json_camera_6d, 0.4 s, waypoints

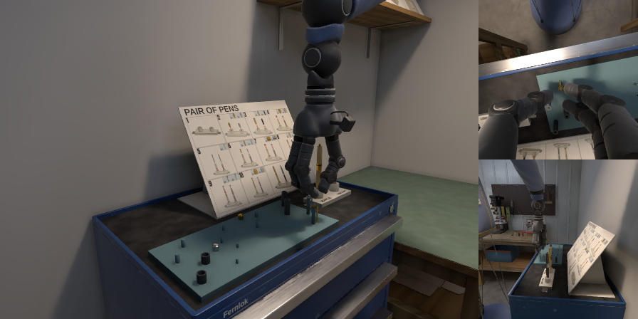R 168 57 658, 2 97 23, -89 12 -43, 16, tips 0 -20 176, 15 19 178, -15 18 178. Base. Camera 312, -2 -97 -23
{"arm": {"position": [0.168, 0.057, 0.658], "rotation": [0.450, 0.199, -0.871, -0.893, 0.124, -0.433], "gripper": 0.016, "thumb": [0.000, -0.020, 0.176], "index": [0.015, 0.019, 0.178], "middle": [-0.015, 0.018, 0.178]}, "base": [0.000, 0.000, 0.000]}

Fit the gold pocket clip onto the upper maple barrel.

{"arm": {"position": [0.166, 0.063, 0.655], "rotation": [0.450, 0.198, -0.871, -0.893, 0.122, -0.433], "gripper": 0.017, "thumb": [0.000, -0.020, 0.176], "index": [0.015, 0.019, 0.178], "middle": [-0.015, 0.019, 0.178]}, "base": [0.000, 0.000, 0.000]}
